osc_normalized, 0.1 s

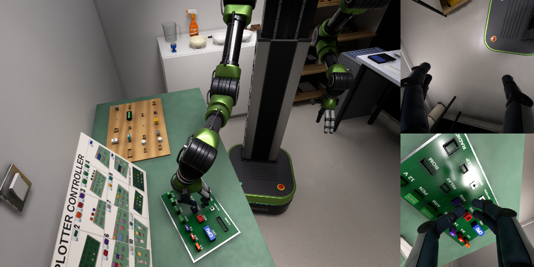R 688 -320 910, -3 23 -97, -18 96 23, 12, tips 0 -12 143, 12 17 147, -12 17 146. L 162 221 833, 37 0 -93, -93 0 -37, 126, tips 0 75 145, 12 -74 147, -12 -74 147. Base. Camera 1067 -227 1594, -71 -13 -69, -14 99 -4

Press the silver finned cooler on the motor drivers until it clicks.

[0.000, 0.000, 0.000, 0.000, 0.000, 0.000, 0.64, 0.000, -0.008, 0.002, 0.000, 0.000, 0.000, 0.000, 0.000, 0.000, 0.000, 0.000, 0.000, 0.000, 0.000, 0.000, -1.00, 0.000, 0.000, 0.000, 0.000, 0.000, 0.000, 0.000, 0.000, 0.000, 0.000, 0.000, 0.000]
